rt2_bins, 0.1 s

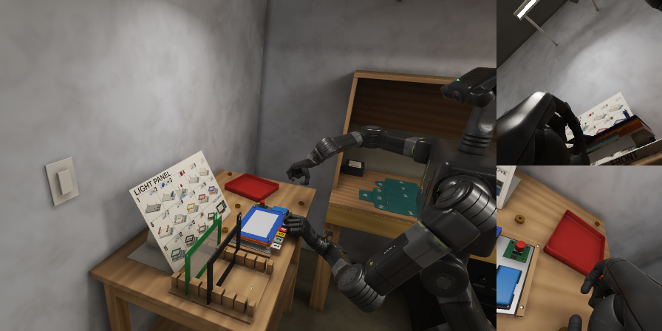R 525 -161 120, 1 0 -100, 97 -25 1, 18, tips 17 24 107, 17 70 107, 6 43 74, -10 41 66, -22 39 59. L 499 60 37, 98 14 -16, -14 -13 -98, 0, tips 17 -38 106, 20 -52 108, 7 -45 63, -10 -43 55, -22 -42 51. Base. Camera 217 967 656, 41 -83 -37, -88 -47 6

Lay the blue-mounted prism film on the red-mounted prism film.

0 128 128 128 128 128 128 207 128 128 128 128 128 128 128 128 128 128 128 128 128 128 128 128 128 128 128 128 128 255 128 129 128 128 127 128 128 128 128 128 128 128 128 128 128 128 128 128
